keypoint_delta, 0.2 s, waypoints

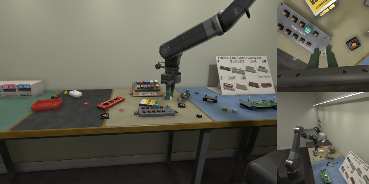R 162 238 652, 1 100 0, 69 0 73, 18. Base. Camera 323, 0 31 95, 100 -1 0

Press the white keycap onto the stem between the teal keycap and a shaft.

R492502502505499501489500498
